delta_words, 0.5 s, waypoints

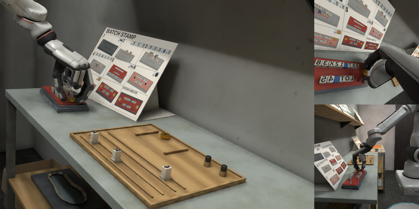R -250 338 1177, 2 100 0, 100 -2 3, 28, tips 18 41 176, 34 87 177, 10 92 178, -13 60 80, -32 59 72. Base. Camera 388, 3 27 96, 99 -12 0

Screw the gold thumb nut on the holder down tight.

R near 1 tipaway 1 ccw 13 tipright 1 close 1t500501500i500500501m500500500r499500500l501500500 B500500500
